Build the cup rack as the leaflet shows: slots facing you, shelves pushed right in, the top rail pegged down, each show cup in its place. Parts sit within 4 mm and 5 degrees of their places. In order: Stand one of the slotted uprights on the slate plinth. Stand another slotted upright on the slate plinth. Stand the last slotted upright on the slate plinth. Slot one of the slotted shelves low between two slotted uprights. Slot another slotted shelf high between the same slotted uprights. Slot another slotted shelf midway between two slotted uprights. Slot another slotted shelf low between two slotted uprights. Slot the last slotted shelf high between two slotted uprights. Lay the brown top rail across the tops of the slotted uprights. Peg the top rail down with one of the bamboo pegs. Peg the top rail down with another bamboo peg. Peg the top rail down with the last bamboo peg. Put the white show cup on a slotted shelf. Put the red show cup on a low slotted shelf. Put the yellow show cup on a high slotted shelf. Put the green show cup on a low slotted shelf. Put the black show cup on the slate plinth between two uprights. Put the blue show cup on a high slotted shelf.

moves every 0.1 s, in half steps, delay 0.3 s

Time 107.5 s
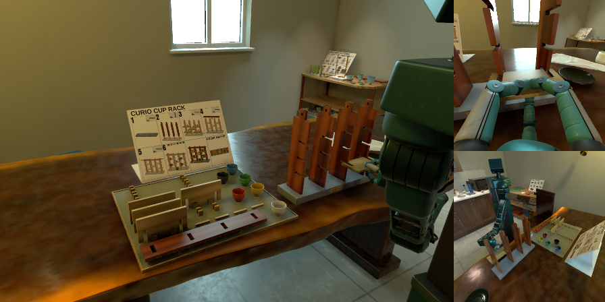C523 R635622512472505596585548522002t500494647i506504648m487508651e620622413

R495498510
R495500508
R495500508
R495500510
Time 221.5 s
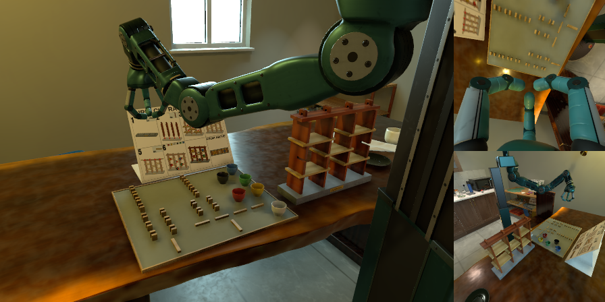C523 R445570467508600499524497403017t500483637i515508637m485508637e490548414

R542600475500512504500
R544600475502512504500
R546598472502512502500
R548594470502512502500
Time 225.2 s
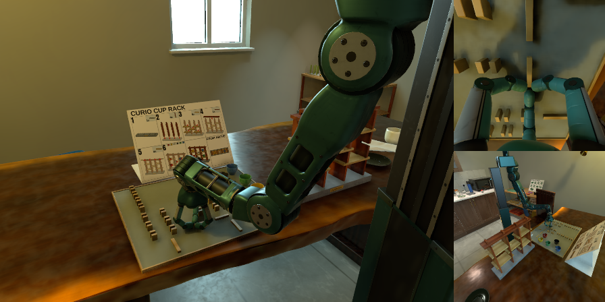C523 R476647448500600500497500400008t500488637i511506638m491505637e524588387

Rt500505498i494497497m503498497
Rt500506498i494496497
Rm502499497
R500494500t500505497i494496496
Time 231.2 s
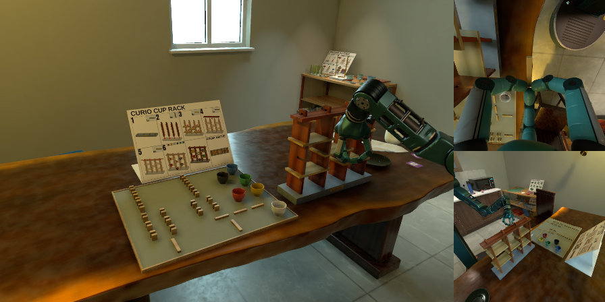C523 R594592468506600504503503400003t500488638i511506638m496502634e640567419

R513410565502508500500
R521416571502508500500
R532426576502506500500
R538434581502504498500
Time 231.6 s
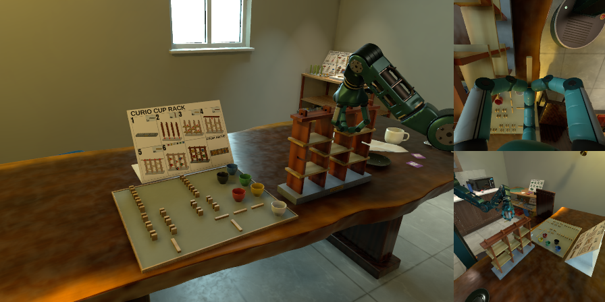C523 R595572481507600504496505400003t500488638i511506638m496502634e634553430

R546446585500504498500
R553456588
R557470590500500498500
R561480592500498498500
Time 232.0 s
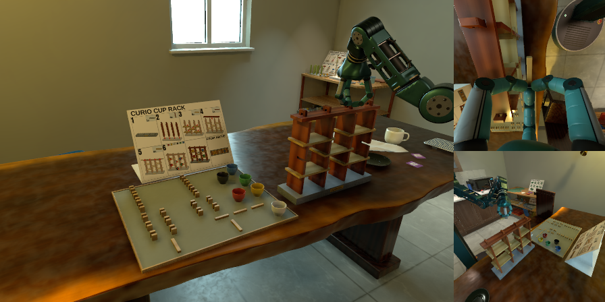C523 R603558498508600504492505400003t500488638i511506638m496502634e636540442

R561492594500496500500
R559504590500494504500
R550514572500492504500
R536522553500494504500
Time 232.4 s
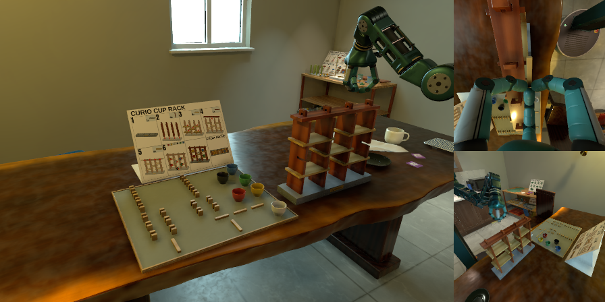C523 R616553518509600503493504400003t500488638i511506638m496502634e644530453

R522530530
R513532513502498502500
R504522504
hold
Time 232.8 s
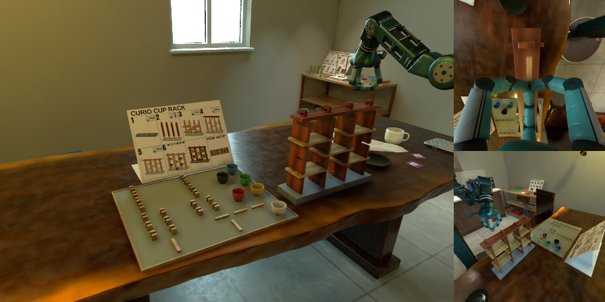C523 R624558530507600503497503400003t500488638i511506638m496502634e651527459

hold
hold
hold
hold
hold
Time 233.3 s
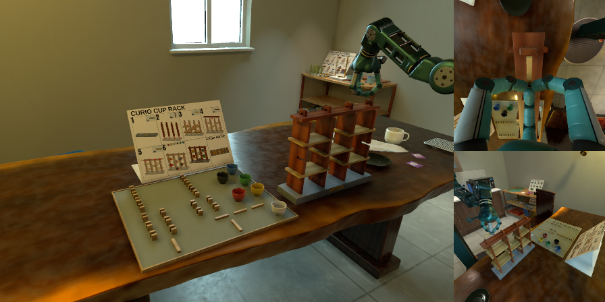C523 R625560531506600504498504400003t500488638i511506638m496502634e652530459

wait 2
R498502500496500506500i495496496m500500501
R496502500493500511500i495496497
R496506500491500515500i496496497
R494512500491500517500t500504497i496496497m499500500
R498526500495502512500i496496497
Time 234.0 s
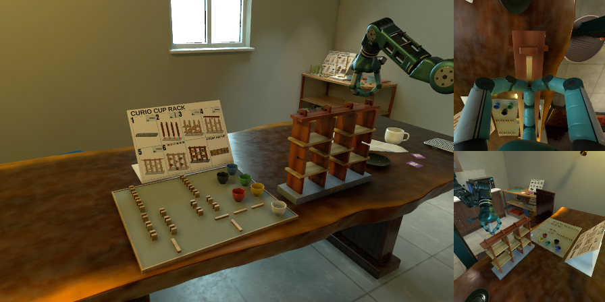C523 R624561531502600501498501400004t500488638i511506638m496503634e653529460

R500536500i496496497
R498534498i496496497
R498524498i496497497
R500514500i496497497
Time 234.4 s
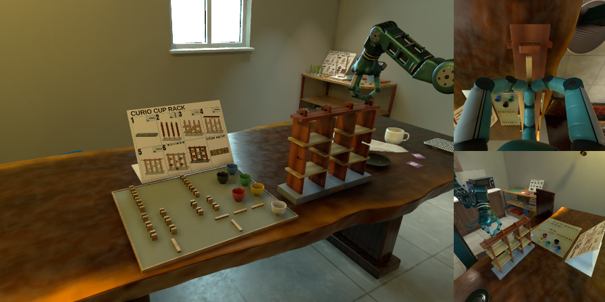C523 R623566531494600497497497400004t500488638i511506638m495503634e655532460

R504504502i497497497
R506500502i497497497
R508500503i496497497
R510500505i496496498m499500501
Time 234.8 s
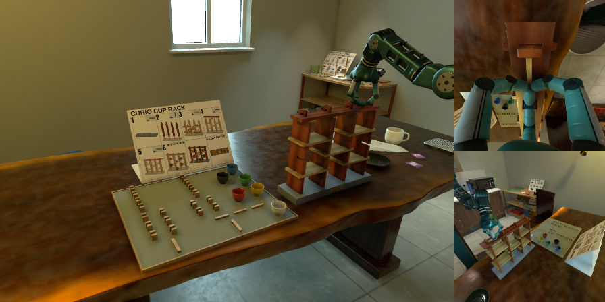C523 R623569531494600497497497400004t500488637i511506638m495503634e655534460

R508500505i496496498
R506500504i496497497
hold
hold
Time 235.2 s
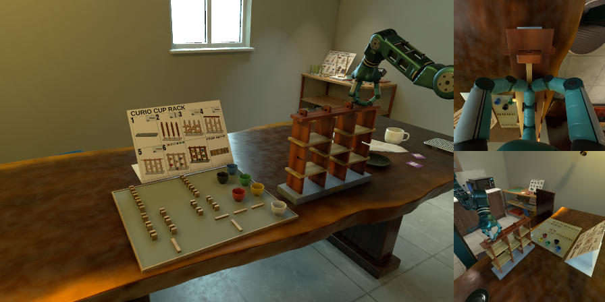C523 R625569532494600497497497400004t500488637i511506639m495503635e656534460

hold
hold
hold
hold
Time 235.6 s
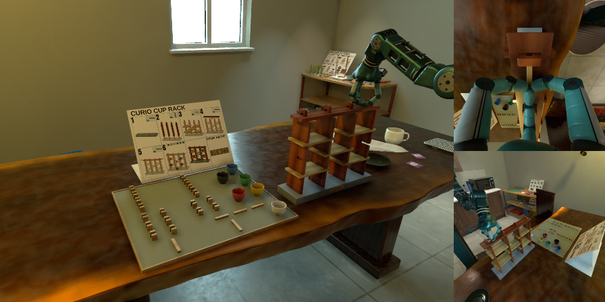C523 R625569532494600497497497400004t500488637i511507638m494503635e657534461

Rt500502499i498498499
Rt500501500i499500500
Rt500499500i501501500m499501500
Rt500498500i502501500m498501500
Rt500497500i503502500m497502500
Rt500495499i504502499m494504500
Rt500497499m493504501
